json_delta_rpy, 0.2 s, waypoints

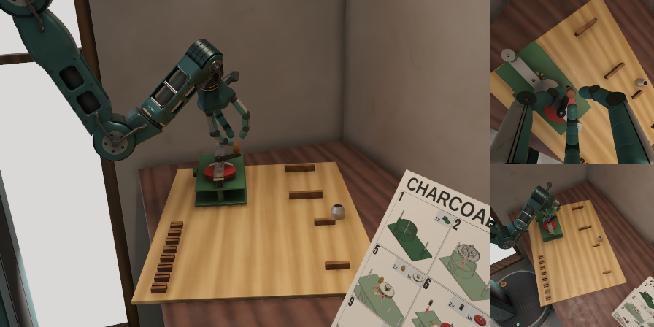R 492 90 159, 36 6 -93, 15 -99 -1, 26, tips 0 -22 152, 19 11 152, -18 10 152. Base. Camera 241 -1107 562, 21 91 -37, 97 -25 -5

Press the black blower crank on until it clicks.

{"arm": {"position": {"x": 2.2, "y": 0.3, "z": 1.4}, "rotation": {"roll": 0.8, "pitch": 9.7, "yaw": -12.1}, "thumb": {"thumb_x": 0.0, "thumb_y": 0.3, "thumb_z": 0.2}, "index": {"index_x": 0.1, "index_y": -0.1, "index_z": -0.3}, "middle": {"middle_x": 0.4, "middle_y": -0.2, "middle_z": -0.4}}}
